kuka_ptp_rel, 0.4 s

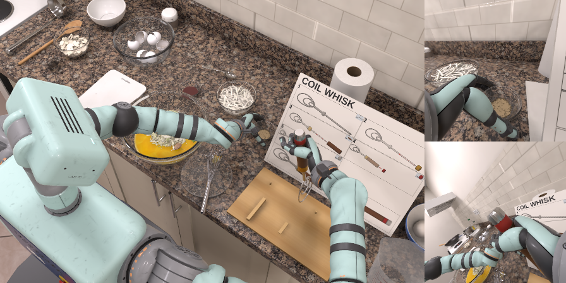R joints 30 73 -29 103 165 -49 19, 445 -203 301, -30 94 -17, 95 30 0, 0, tips 17 50 94, 19 32 59, 5 31 55. L joints 63 6 -73 47 24 -56 151, 634 -49 24, 41 -53 -74, -79 -62 0, 77, tips 13 11 103, 18 -82 105, 3 -74 105. Torso joints 371. Base. Camera -139 -480 1197, 45 37 -81, 61 -79 -2

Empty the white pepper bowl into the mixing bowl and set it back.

R: PTP_REL {A1 0.08, A2 -0.06, A3 -0.07, A4 -0.12, A5 -0.01, A6 -0.06, A7 0.03}
L: PTP_REL {A1 0.13, A2 0.06, A3 0.14, A4 0.07, A5 0.24, A6 -0.09, A7 -0.22}
L: GRIP(55.8)
L: SET_thumb({thumb_x 1.0, thumb_y -27.5, thumb_z 4.4})
L: SET_index({index_x -0.3, index_y 20.3, index_z -0.1})
L: SET_middle({middle_x 0.0, middle_y 6.5, middle_z -0.2})
